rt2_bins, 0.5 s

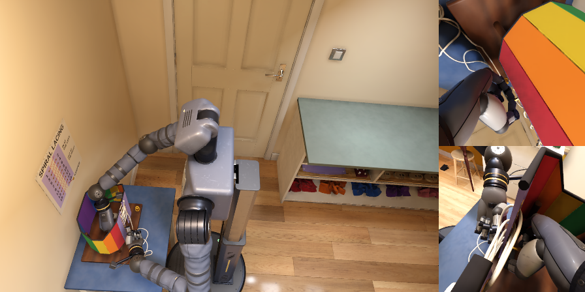R 421 43 144, -38 -12 -92, -5 99 -11, 5, tips 18 33 107, 18 61 108, 6 43 74, -10 40 66, -21 39 59. L 393 31 147, 35 -91 21, -10 19 98, 0, tips 18 -37 106, 19 -51 108, 7 -44 66, -10 -42 58, -22 -41 53. Base. Camera 46 649 1600, -4 -61 -79, -100 -3 7

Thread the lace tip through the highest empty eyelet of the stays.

0 128 128 128 128 128 128 255 128 129 128 129 122 127 128 128 128 128 128 128 128 128 128 128 128 128 128 128 128 254 128 128 128 128 128 128 128 128 128 128 128 128 128 128 128 128 128 128
